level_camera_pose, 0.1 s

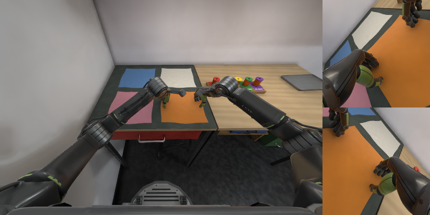R 219 479 458, 0 100 0, -24 0 97, 35, tips 15 22 124, 21 72 125, 4 72 125, -12 73 122, -28 75 109. L 25 482 454, 0 100 -1, -24 -1 -97, 36, tips 15 -21 125, 21 -72 125, 4 -72 125, -12 -73 122, -27 -75 110. Base. Head 0 49. Camera 1323, 0 75 66, 100 0 0
R555620364500600500476500597035t500500500i500500500m500500500r500500500l500500500 L506621364500600499476499403036t500500500i500500500m500500500r500500500l500500500 B500500500 E500500

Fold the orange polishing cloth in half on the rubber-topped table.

R555620364500600500476500597036 L506620363500600499476499403036t500500499
